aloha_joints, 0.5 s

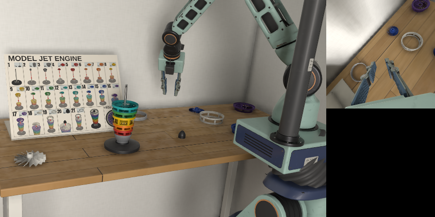R joints -43 33 -21 106 -30 32 86, 573 128 902, 40 -29 -87, -59 -81 0, 34. Torso joints 313. Base. Camera -768 911 1300, 83 -47 -30, -46 -88 10
[-0.744, 0.573, -0.367, 1.851, -0.516, 0.554, 1.503, 0.25, 0.313, 0.000, 0.000, 0.000]

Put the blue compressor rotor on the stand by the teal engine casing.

[-0.476, 0.736, -0.383, 1.654, -0.396, 0.585, 1.433, 0.25, 0.313, 0.000, 0.000, 0.000]
